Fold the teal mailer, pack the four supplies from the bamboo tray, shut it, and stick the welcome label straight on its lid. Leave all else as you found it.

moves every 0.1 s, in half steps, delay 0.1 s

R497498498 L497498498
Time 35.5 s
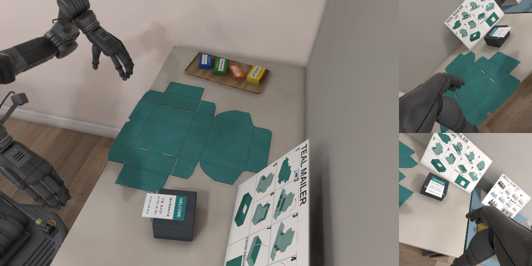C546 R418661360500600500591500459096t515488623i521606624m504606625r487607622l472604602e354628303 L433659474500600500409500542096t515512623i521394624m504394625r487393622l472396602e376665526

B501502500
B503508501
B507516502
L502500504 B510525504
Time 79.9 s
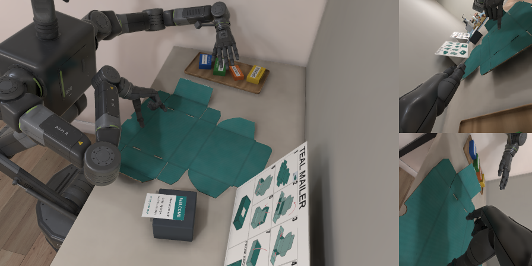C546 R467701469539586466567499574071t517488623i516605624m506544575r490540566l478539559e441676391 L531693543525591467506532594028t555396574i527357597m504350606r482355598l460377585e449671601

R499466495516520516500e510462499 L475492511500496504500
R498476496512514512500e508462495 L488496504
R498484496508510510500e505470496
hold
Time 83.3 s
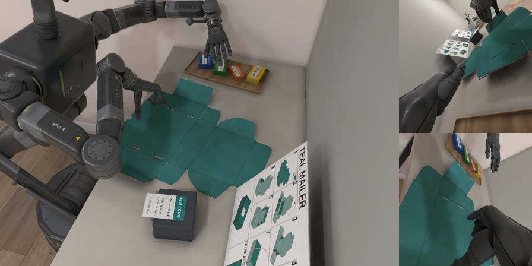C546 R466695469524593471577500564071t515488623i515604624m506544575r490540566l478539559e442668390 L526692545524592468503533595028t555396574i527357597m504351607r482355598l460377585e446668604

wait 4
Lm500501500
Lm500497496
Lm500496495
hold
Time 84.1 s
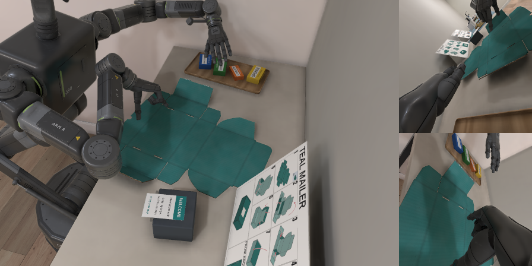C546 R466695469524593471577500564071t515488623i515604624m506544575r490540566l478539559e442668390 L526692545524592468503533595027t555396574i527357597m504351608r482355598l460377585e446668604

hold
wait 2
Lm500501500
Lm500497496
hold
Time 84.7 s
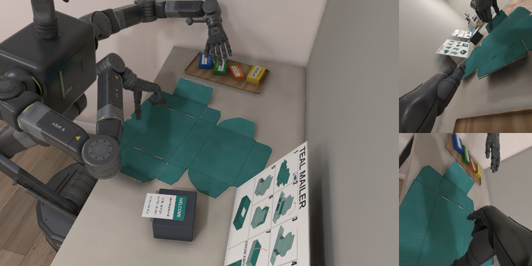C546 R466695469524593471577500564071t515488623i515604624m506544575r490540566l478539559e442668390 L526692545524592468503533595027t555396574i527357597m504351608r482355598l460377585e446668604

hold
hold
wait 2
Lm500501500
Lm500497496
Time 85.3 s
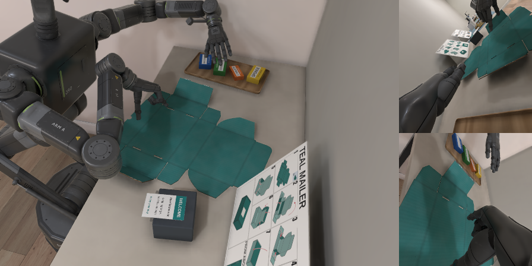C546 R466695469524593471577500564071t515488623i515604624m506544575r490540566l478539559e442668390 L526692545524592468503533595028t555396574i527357597m504350607r482355598l460377585e446668604

Lm500496495
hold
hold
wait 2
Lm500501500
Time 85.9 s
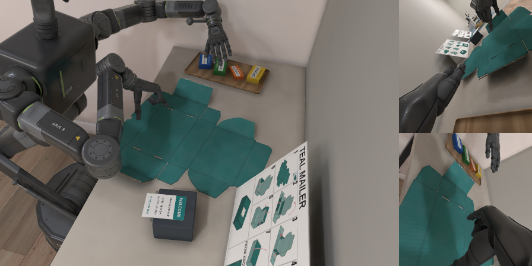C546 R466695469524593471577500564071t515488623i515604624m506544575r490540566l478539559e442668390 L526692545524592468503533595028t555396574i527357597m504350606r482355598l460377585e446668604

Lm500497496
hold
hold
hold
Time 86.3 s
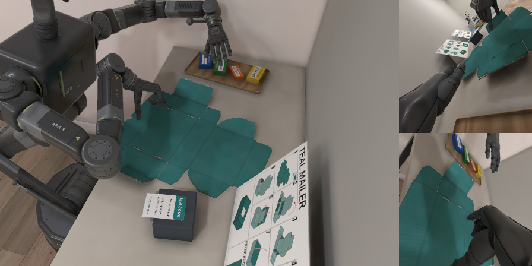C546 R466695469524593471577500564071t515488623i515604624m506544575r490540566l478539559e442668390 L526692545524592468503533595028t555396574i527357597m504350606r482355598l460377585e446668604

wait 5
Lm500501500
Lm500497496
Lm500496495
hold
hold
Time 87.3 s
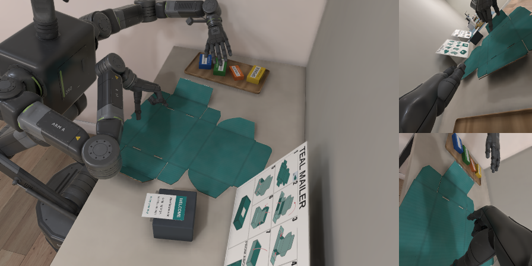C546 R466695469524593471577500564071t515488623i515604624m506544575r490540566l478539559e442668390 L526692545524592468503533595028t555396574i527357597m504350607r482355598l460377585e446668604

hold
hold
Lm500501500
Lm500497496
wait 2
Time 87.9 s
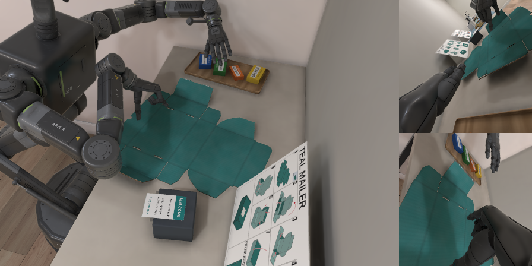C546 R466695469524593471577500564071t515488623i515604624m506544575r490540566l478539559e442668390 L526692545524592468503533595027t555396574i527357597m504351608r482355598l460377585e446668604

hold
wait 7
Lm500501500
Lm500497496
Lm500496495
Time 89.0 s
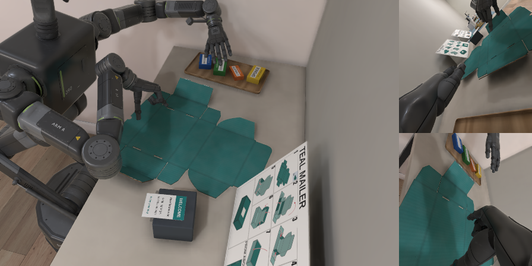C546 R466695469524593471577500564071t515488623i515604624m506544575r490540566l478539559e442668390 L526692545524592468503533595027t555396574i527357597m504352609r482355598l460377585e446668604

hold
hold
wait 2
Lm500501500
Lm500497496
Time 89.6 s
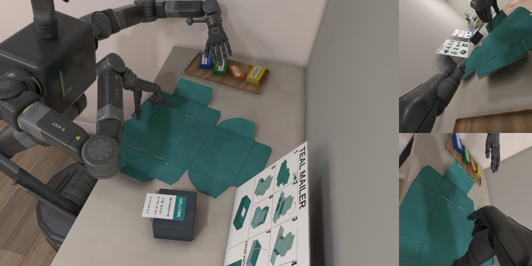C546 R466695469524593471577500564071t515488623i515604624m506544575r490540566l478539559e442668390 L526692545524592468503533595028t555396574i527357597m504350607r482355598l460377585e446668604

hold
hold
R497506498496498495500
R497516498490496489500
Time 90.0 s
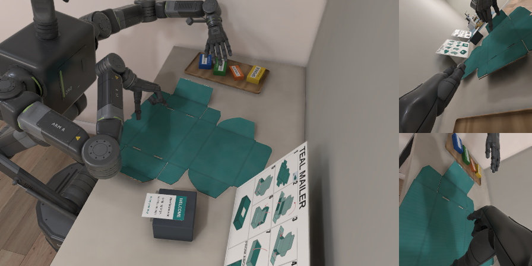C546 R466695469525592471577500564071t515488623i515604624m506544575r490540566l478539559e443668390 L526692545524592468503533595028t555396574i527357597m504350606r482355598l460377585e446668604

R496532500482492483500
R497544501476488478500
R497550501473486475500
R496552502472486474500
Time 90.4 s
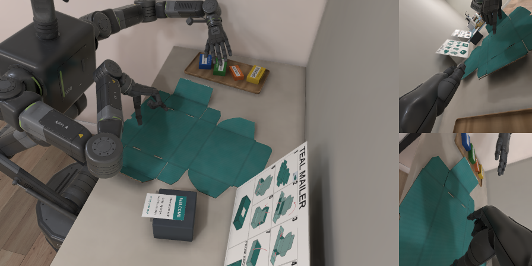C546 R467703468539583460572500569071t515488623i515604624m506544575r490540566l478539559e444669393 L526692545524592468503533595028t555396574i527357597m504350606r482355598l460377585e446668604

R496550500477488477500
R496546500481492481500e510506522 L497498498500498500500
R497538498488496488500 L503502495499498502500m500501500
R498532499 L512508488498496503500m500497496
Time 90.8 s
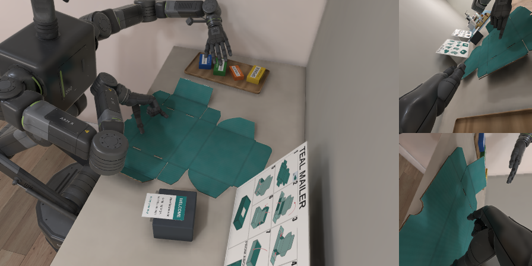C546 R467712468551571452568501574071t515488623i515604624m506544575r490540566l478539559e445671397 L526693545524592468502533595028t555396574i527357597m504350607r482355598l460377585e446668604

R498526499498498499500 L526520476496492507500m500496495
R498520499 L536532468496488511500
R498510499500498500500 L544538461495486513500
R498506499502496501500 L546540462495486513500
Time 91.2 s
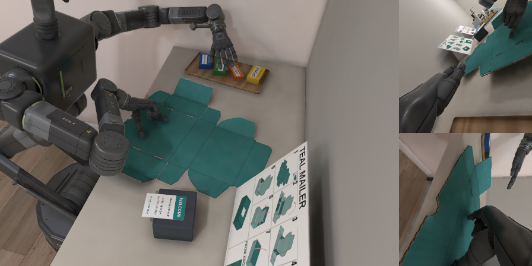C546 R467715468553570452567501574071t514488623i513604624m506544575r490540566l478539559e445673397 L532698540520592466493536593028t555396574i527357597m504350606r482355598l460377585e452675598

R500504500502492501500t501500500i502502499 L546540462493486512500e538530460
R500504500500490500500t502500500i503503499 L545536464493486512500m500501500
R501504498499488502500i504504499 L535526472495488509500m500497496
R500504500499488502500t503502501i504506499 L520518482
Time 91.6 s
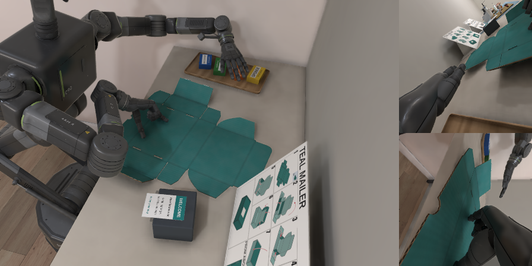C546 R467716469555570455563500578072t514486622i513602625m506544575r490540566l478539559e444672395 L541706533515592464482539591027t555396574i527357597m504352608r482355598l460377585e459681591

R500502500499488502500t503503501i505507498 L507506492499496502500
R499504502499488502500i506506498 L502500497
R500504500499486502500t503504501i506505499
R500504500501486503500t503505501
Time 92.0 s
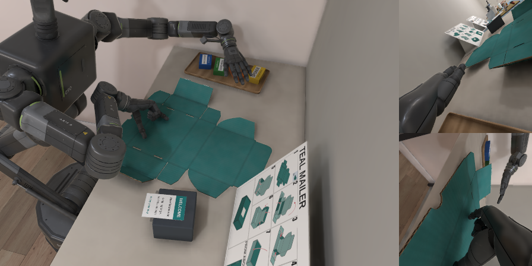C546 R468716469558570459557501582075t514486622i514607623m506544575r490540566l478539559e443670392 L542707532515592464480539590028t555396574i527357597m504350606r482355598l460377585e460682589

R499504502502488501500i506502500
R499504502502490501500t503504501
R499504502t504504501i505500501
R500504500499496502500
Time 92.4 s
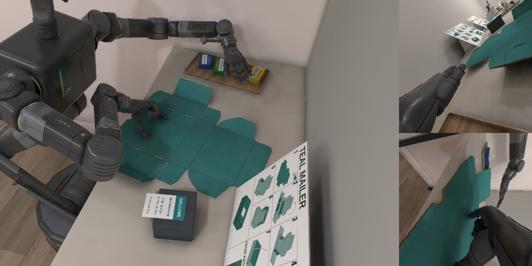C546 R468715469560570462553500585073t514488622i515608623m506544575r490540566l478539559e442670390 L542707532515592464480539590028t555396574i527357597m504350606r482355598l460377585e460682589

Rt505504501i505499501
Lm500501500
Lm500497496
Rt505503501i505499501 Lm500496495
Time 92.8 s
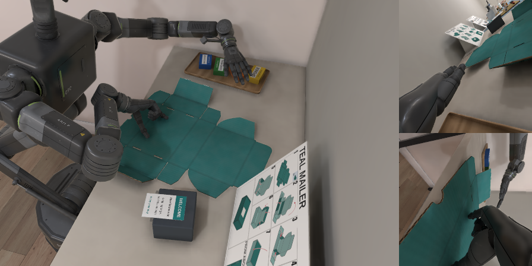C546 R468715469560570462552501585072t514489622i515607623m506544575r490540566l478539559e442669390 L542707532515592464480539590027t555396574i527357597m504352609r482355598l460377585e460682589

hold
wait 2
Rt506503501i505498501
Lm500501500
Lm500497496
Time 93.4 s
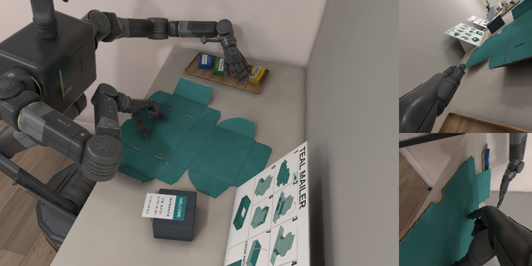C546 R468715470561570463552500585072t515489622i516607623m506544575r490540566l478539559e442669390 L542707532515592464480539590028t555396574i527357597m504350606r482355598l460377585e460682589

Ri504498501
Ri504497501
hold
hold
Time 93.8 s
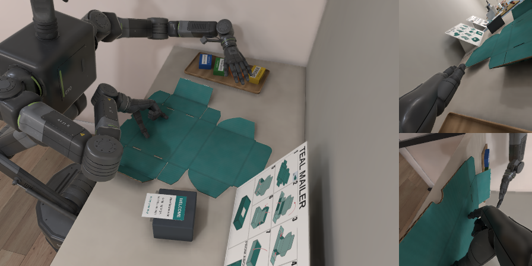C546 R468715470561570463552500585072t515489623i516607623m506544575r490540566l478539559e442669390 L542707532515592464480539590028t555396574i527357597m504350606r482355598l460377585e460682589

hold
Ri504496502
Ri504495502
Ri503493502
Rt506503500i503492502
Ri503490503
Ri503489503 Lm500501500
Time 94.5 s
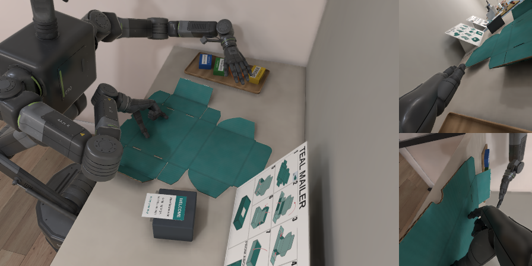C546 R468715470561570463552500586071t515489622i516606623m506544575r490540566l478539559e442669390 L542707532515592464480539590028t555396574i527357597m504350606r482355598l460377585e460682589

Rt507502500i503487504 Lm500497496
Rt506503501i503486504 Lm500496495
Rt505503501
Rt504504501
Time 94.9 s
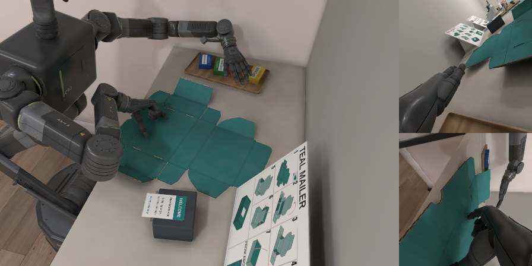C546 R468715470561570463552500586070t515489622i515603624m506544575r490540566l478539559e442669390 L542707532515592464480539590028t555396574i527357597m504350607r482355598l460377585e460682590

R496508495
hold
Lm500501500
Lm500497496
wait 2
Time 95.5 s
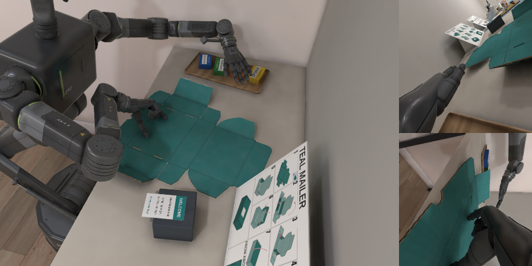C546 R468715470561570463552500586068t515490623i515602625m506544575r490540566l478539559e442669390 L542707532515592464480539590027t555396574i527357597m504351608r482355598l460377585e460682589

hold
Ri504490503
hold
hold
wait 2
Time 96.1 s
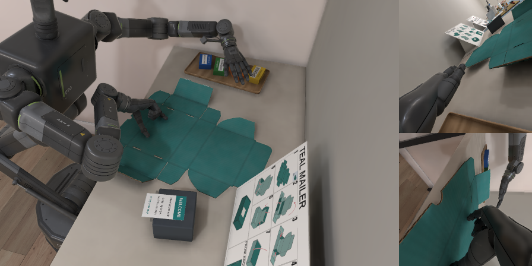C546 R468715470561570463552500586067t515491623i515601625m506544575r490540566l478539559e442669390 L542707532515592464480539590028t555396574i527357597m504350606r482355598l460377585e460682589

hold
Lm500501500
Lm500497496
Lm500496495
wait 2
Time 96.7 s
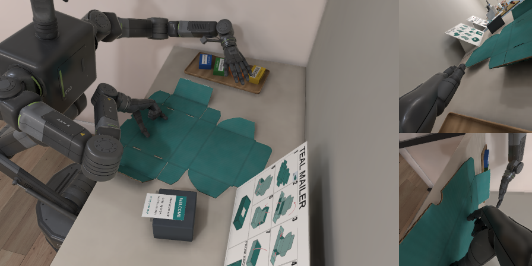C546 R468715470561570463552500586067t515491623i515601625m506544575r490540566l478539559e442669390 L542707532515592464480539590028t555396574i527357597m504350606r482355598l460377585e460682589

hold
Ri505491502
Lm500501500
Lm500497496
hold
Ri504490503
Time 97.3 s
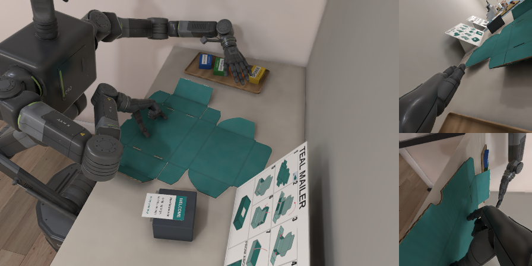C546 R468715470561570463552500586067t515491623i515601625m506544575r490540566l478539559e442669390 L542707532515592464480539590028t555396574i527357597m504351607r482355598l460377585e460682589

hold
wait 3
Ri504491502
hold
Ri505492502
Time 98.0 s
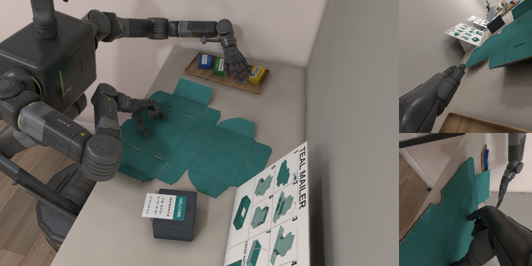C546 R468715470561570463552500586067t515491623i515601625m506544575r490540566l478539559e442669390 L542707532515592464480539590028t555396574i527357597m504350606r482355598l460377585e460682589

Lm500501500
Lm500497496
Ri504491502 Lm500496495
hold
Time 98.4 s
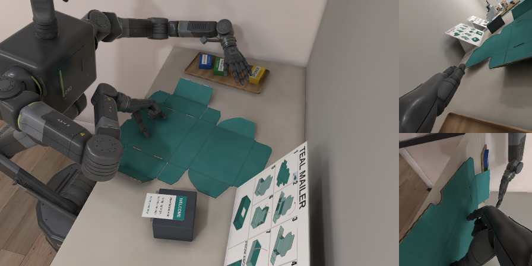C546 R468715470561570463552500586067t515491623i515601625m506544575r490540566l478539559e442669390 L542707532515592464480539590028t555396574i527357597m504351607r482355598l460377585e460682589

Ri504490502
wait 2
R496502495498506503500 Lm500501500
R495492492498514503500 Lm500497496
R496478488500526504500
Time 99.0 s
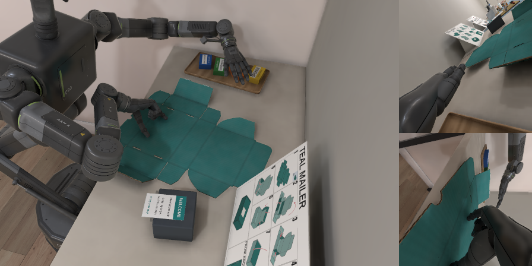C546 R468715470560570462553500585065t516492623i516600625m506544575r490540566l478539559e443670391 L542707532515592464480539590027t555396574i527357597m504351608r482355598l460377585e460682589

R501462482500536504500t500498501e517492534
R513446470501540505500t497496500i499502500e514482523
R526440457502542508500t497496500i497511498e507474504
R537438445504542512500i496513497e499474486
